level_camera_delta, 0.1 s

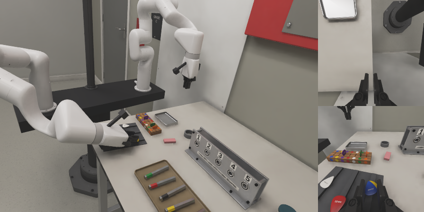R -59 503 667, 73 41 55, 60 1 -80, 25. L 205 398 1062, 0 100 0, -51 0 86, 10. Camera 537, 5 46 88, 99 -11 0

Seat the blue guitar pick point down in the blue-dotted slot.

R500488501499499500492
